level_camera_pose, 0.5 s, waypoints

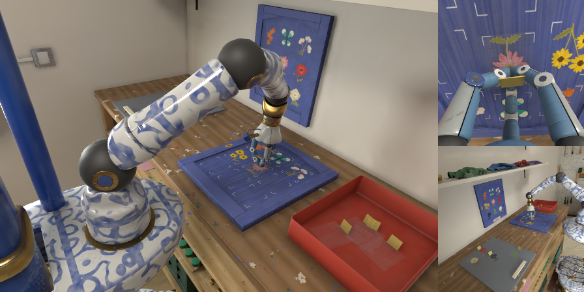R 166 561 796, -8 100 -4, -2 4 100, 0, tips 0 -7 145, 7 1 146, -6 4 146. Base. Camera 593, 2 53 85, 100 -3 0
R541640449492600496498504600000t500500500i500500500m500500500 B500500500

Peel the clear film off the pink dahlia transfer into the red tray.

R542642450471593479494521598019t500518489i475489480m526484479
